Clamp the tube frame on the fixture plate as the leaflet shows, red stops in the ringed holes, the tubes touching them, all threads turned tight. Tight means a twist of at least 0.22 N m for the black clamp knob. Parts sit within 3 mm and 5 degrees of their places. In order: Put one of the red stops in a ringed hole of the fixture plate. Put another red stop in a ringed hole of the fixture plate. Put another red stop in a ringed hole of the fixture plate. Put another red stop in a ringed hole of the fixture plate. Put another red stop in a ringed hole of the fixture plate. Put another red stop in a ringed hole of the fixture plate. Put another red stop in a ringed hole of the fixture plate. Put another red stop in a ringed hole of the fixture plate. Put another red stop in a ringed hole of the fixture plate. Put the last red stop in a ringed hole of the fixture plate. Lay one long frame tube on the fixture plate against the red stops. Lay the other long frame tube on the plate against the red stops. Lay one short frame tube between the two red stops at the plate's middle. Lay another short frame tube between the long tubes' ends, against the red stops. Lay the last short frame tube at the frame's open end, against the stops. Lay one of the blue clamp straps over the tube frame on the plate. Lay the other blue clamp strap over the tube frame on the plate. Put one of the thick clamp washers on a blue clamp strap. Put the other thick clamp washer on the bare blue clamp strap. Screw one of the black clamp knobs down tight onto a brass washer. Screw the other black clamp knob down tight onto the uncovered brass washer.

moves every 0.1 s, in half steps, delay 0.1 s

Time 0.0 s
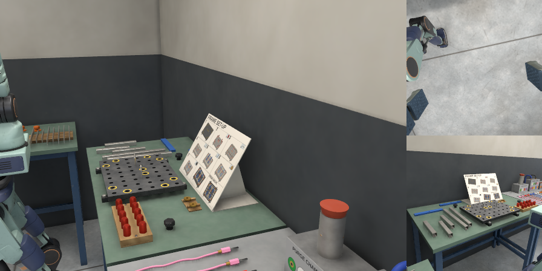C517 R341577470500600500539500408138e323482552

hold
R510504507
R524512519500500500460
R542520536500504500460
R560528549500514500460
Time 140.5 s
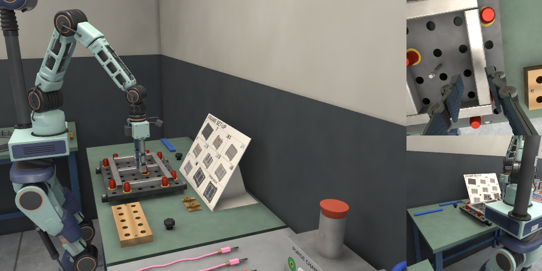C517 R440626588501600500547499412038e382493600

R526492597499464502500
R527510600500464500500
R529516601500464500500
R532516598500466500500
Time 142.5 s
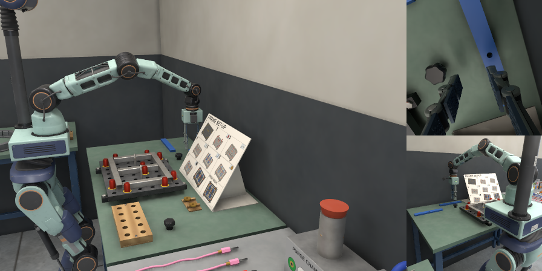C517 R489641687499600499597501526041e421537641

R526520525501486498500
R514516512501492498500
R506508505501496498500
R502500501
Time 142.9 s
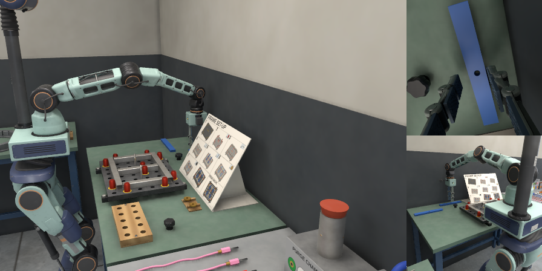C517 R493645692499600500594501534041e423548647

hold
hold
R501514498
R504528497
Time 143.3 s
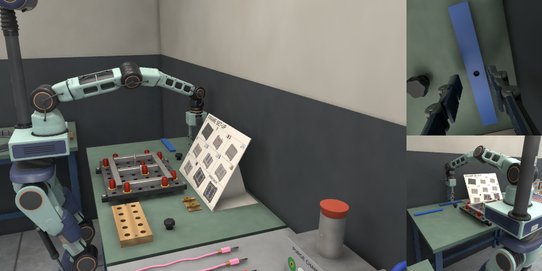C517 R493645692500600500594500535041e423548647

R504530497
R503524499
R503518499
R501516498
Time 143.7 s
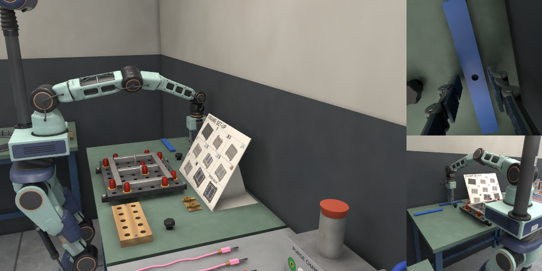C517 R494651691500600500594500535041e424552648

R501510498
R500506500
R502504501
hold
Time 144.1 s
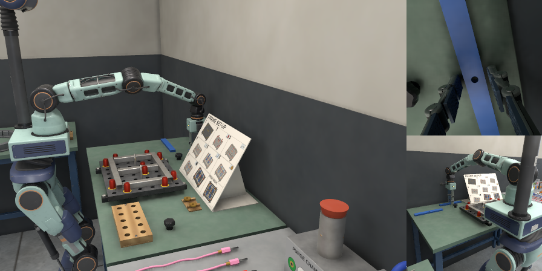C517 R494653691500600500594500535041e424553648

hold
R500500500500500500460
R500500500500500500460
R500500500500500500460
R500500500500500500465
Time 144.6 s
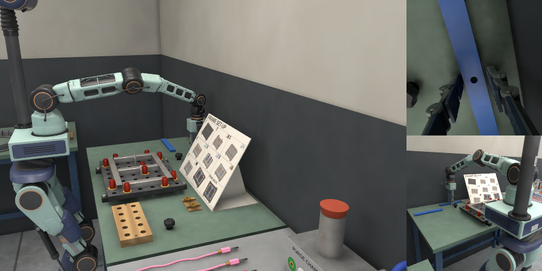C517 R494653691500600500594500535039e424554648

hold
hold
hold
hold
R498480499
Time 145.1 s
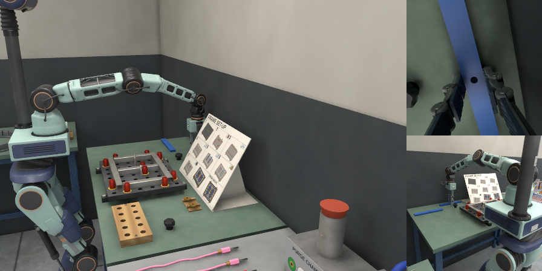C517 R494653691500600500594500535030e424554648

R494460499500502500500
R480436494501510498500
R459424488500518500500
R438426477500532500500
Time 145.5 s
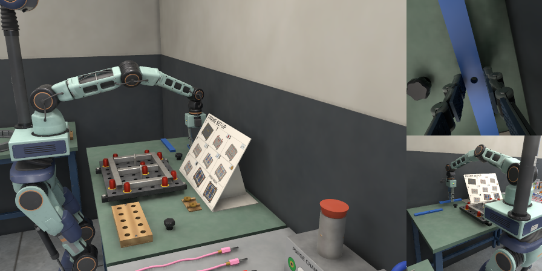C517 R491645691500600500595499530030e423546646

R421438470500544500500
R412452461499548502500
R411458458501548503500
R413466455501548503500
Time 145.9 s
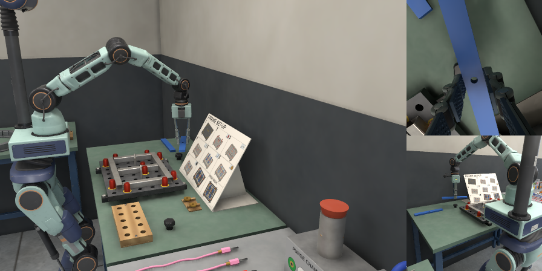C517 R473633683501600500600499497030e414521638

R413468450498548504500
R418472446498548504500
R420474442499548502500
R421476436499550502500
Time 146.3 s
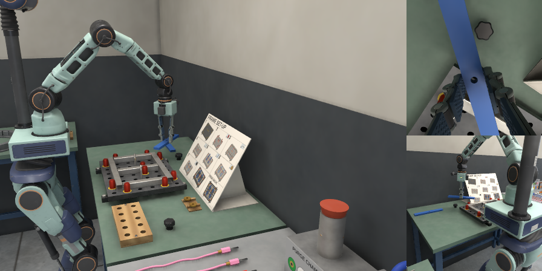C517 R454627672501600500592500461030e400503633

R424476433499550502500
R427478428499548502500
R431482425499548502500
R435488421499548502500
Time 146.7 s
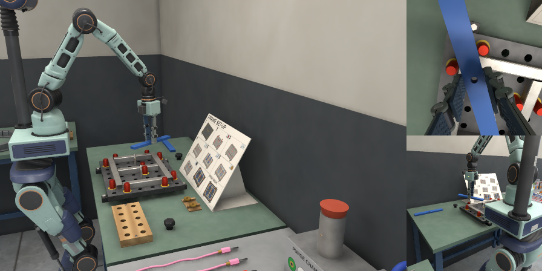C517 R438623657501600500570500429030e385491629

R443492423499544502500
R453500435499538502500
R466510448499530502500
R479516467499522502500
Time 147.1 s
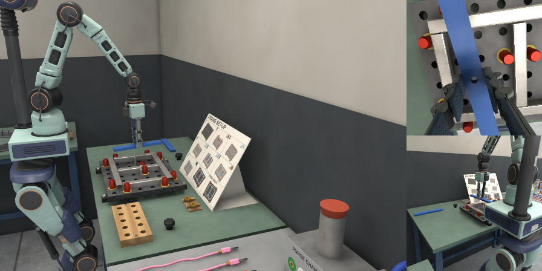C517 R426623641501600500544500410030e373485625

R490518481500516500500
R495510493
hold
R500496500
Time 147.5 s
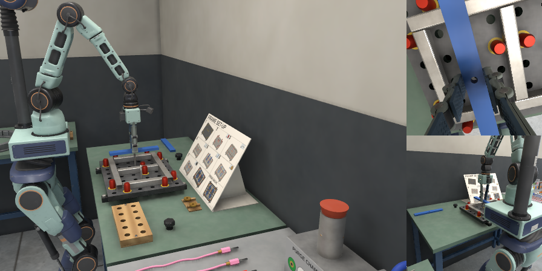C517 R423626637500600500535500406030e373485624

hold
R500498500
R500502500
R501506498499502502500
R501510498
R502512501500500500500
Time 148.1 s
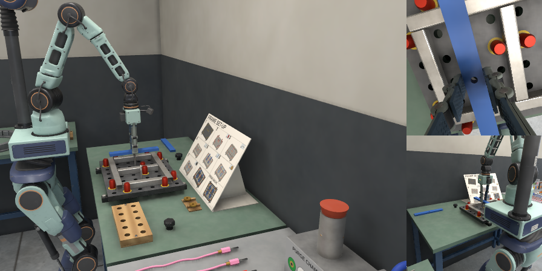C517 R423627637500600500535500406030e375486624

R499516502e517508493
R498520499e521510495
R500524500e522512500
R500524500
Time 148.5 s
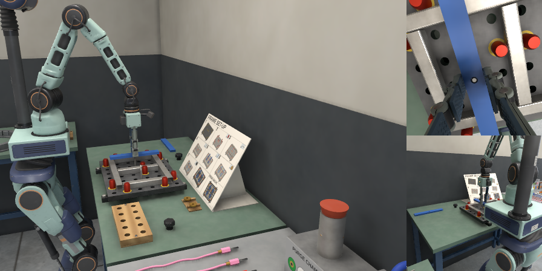C517 R423632637500600500535500406030e379487624

R500520500
R500514500
hold
R500498500
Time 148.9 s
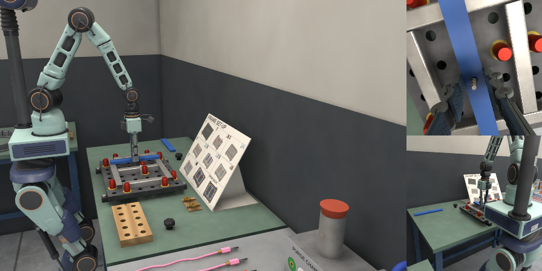C517 R424637637500600500535500406030e384490624

hold
hold
R500502500500500500512
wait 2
R498500499
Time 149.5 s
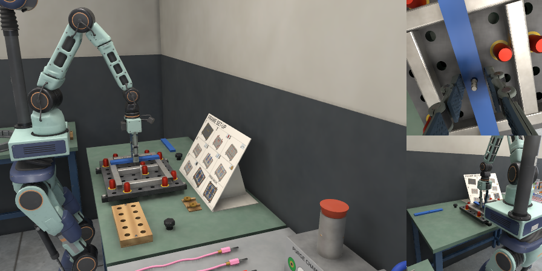C517 R424637637500600500534500406040e384490624

R498490499
R500470500
R507454513500496500500
R517444532500492500500
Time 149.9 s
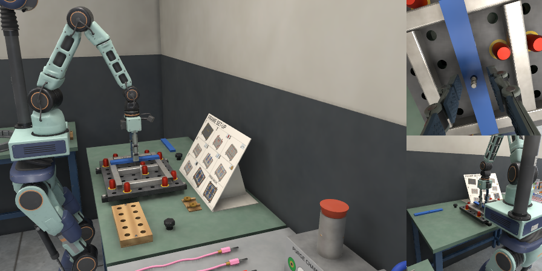C517 R424634637500600500535500406042e381489624

R532456555500482500500
R543480577500468500500
R548502590500458500500
R548512595500454500500
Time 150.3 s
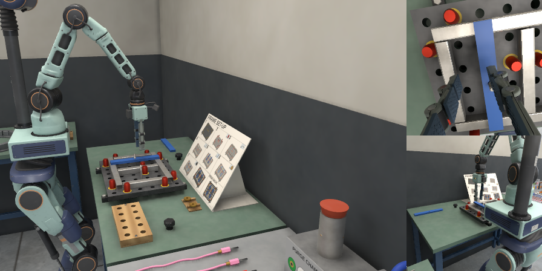C517 R430626648500600500548500412042e379488627

R543516595500456500500
R540518595500456500500
R536518600501456498500
R531516597503456499500
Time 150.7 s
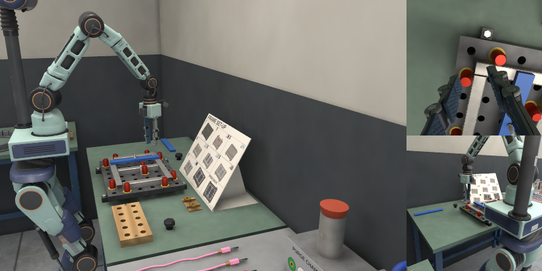C517 R440629670499600499575500434042e391496634

R528516598503456499500
R526518602501456498500
R521518603501456498500
R516516603501454498500
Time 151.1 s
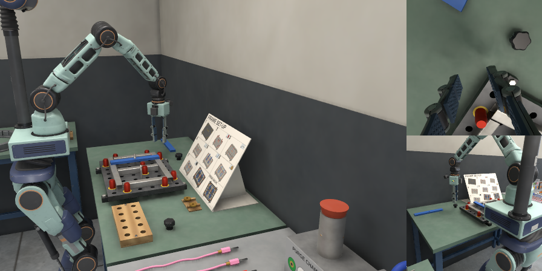C517 R447633692500600500593500463042e401506644

R514518600500456500500
R510520602500456500500
R507522603503456499500
R504522601503456499500
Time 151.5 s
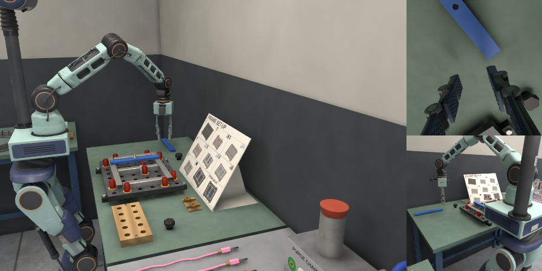C517 R450637714499600499600501496042e407519656

R501524589501460498500
R499524572501468498500
R497522553503476499500
R499522533503482499500
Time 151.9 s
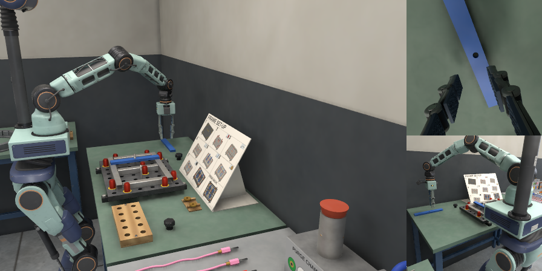C517 R450642734499600499596501526042e409533668

R500516518501488498500
R501506507501496498500
hold
hold
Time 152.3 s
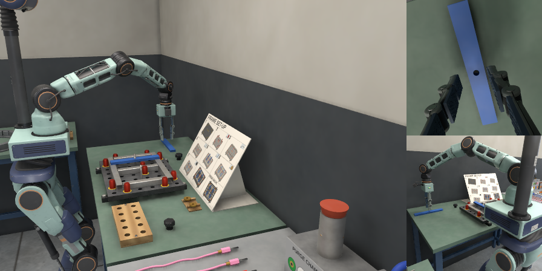C517 R450645739500600499594500535042e409538672

hold
R501514498
R503528499
R503530499e510522498
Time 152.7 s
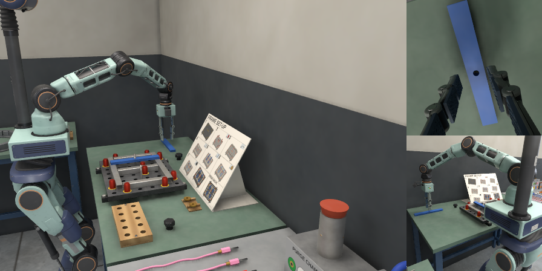C517 R450646739500600500594500535042e409538671

R503522499
R504518497
R503514499
R501510498
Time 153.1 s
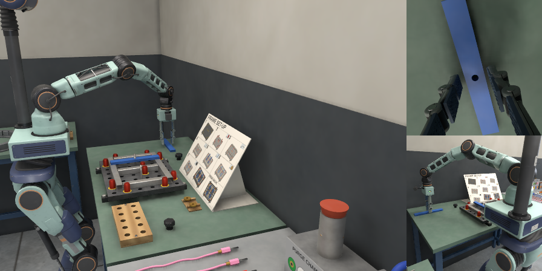C517 R451651739500600500594500535042e411542672

R501506498
R500504500
hold
hold
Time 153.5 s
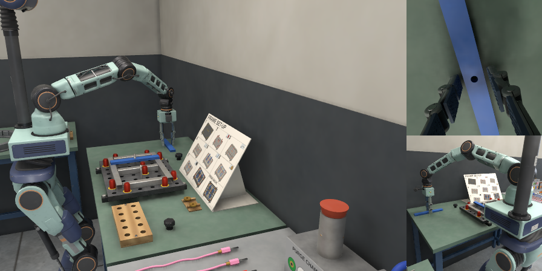C517 R451653738500600500594500535042e411543672

R500500500500500500460
R500500500500500500460
R500500500500500500460
R500500500500500500465
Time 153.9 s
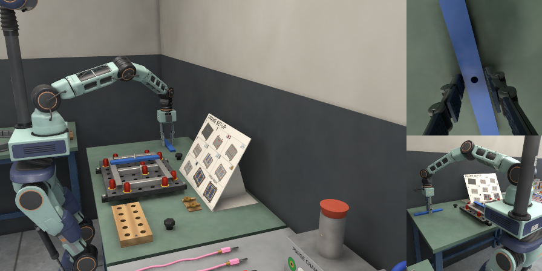C517 R451653738500600500594500535030e411543672

hold
hold
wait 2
R501480498
R500456491500502500500
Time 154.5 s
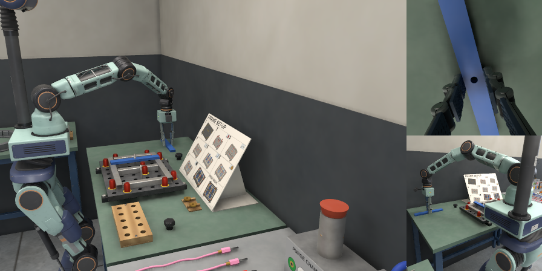C517 R451653738500600500594500535030e411543672

R501434471500508500500
R500424448500516500500
R501432424500526500500
R500446405500532500500
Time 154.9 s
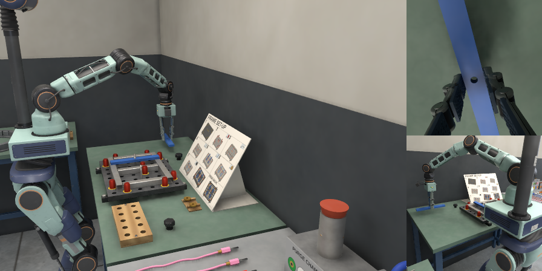C517 R451642732500600500596500529030e410532666

R499462394499534502500
R497468393499536502500
R496476392499536502500
R494480391497536501500
